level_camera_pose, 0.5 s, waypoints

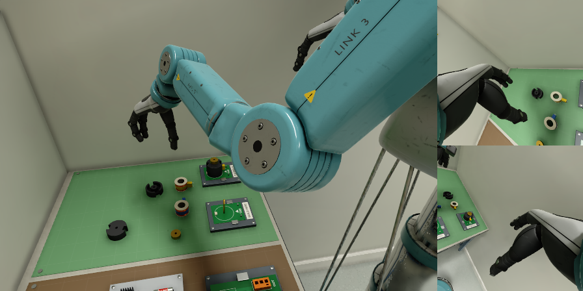R 227 228 630, 0 100 0, -56 0 83, 96, tips 15 -12 123, 21 106 124, 4 106 125. L -150 362 557, 1 100 0, 88 -1 -47, 76, tips 15 -1 125, 23 -92 126, 6 -92 125. Base. Camera 1434, -1 56 83, 100 1 0
R557557407500600500444500583096t500500500i500500500m500500500 L463590389501600500588499453076t500500500i500500500m500500500 B500500500

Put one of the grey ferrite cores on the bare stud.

R557557408500600500444500583096 L451598403500600500600500492072t500497499i500502500m500501500
